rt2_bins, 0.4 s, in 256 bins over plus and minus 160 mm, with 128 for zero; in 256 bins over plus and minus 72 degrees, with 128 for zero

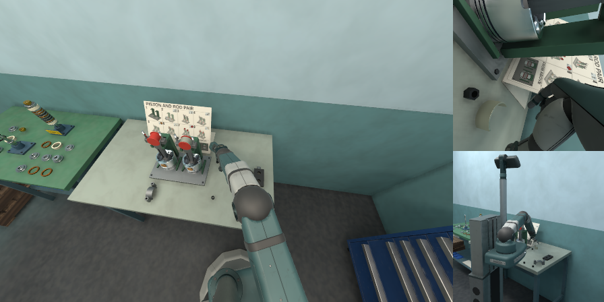R 23 791 85, 47 47 -75, -71 70 0, 46, tips 15 5 125, 15 89 126, 6 43 74. Base. Head 79 55. Camera -46 244 841, 11 56 -82, 98 -19 0

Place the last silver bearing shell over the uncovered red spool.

0 128 128 125 128 128 128 131 128 128 128 128 128 128 128 128 128 128 128 128 128 128
